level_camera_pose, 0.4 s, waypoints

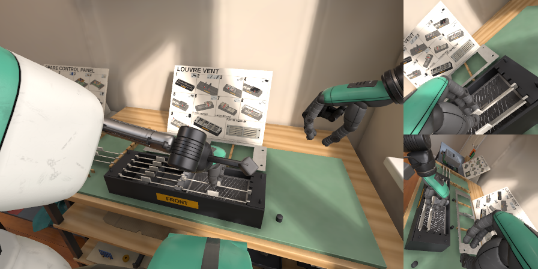R 241 237 372, -13 98 13, -74 -19 64, 15, tips 15 32 124, 23 61 125, 6 62 125, -10 41 66, -21 39 60. L 29 390 404, 2 99 11, -35 11 -93, 0, tips 15 -40 125, 23 -55 125, 6 -53 126, -10 -43 56, -22 -42 51. Base. Camera 499, -1 52 85, 100 1 0
R560559343487598513426481564015t500500500i500500500m500500500r500500500l500500500 L507598351502599511465511407000t500500500i500500500m500500500r500500500l500500500 B500500500

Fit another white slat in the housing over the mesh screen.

Rl499500499 L507600351502599511465511407000t500485495i500506498m499508496
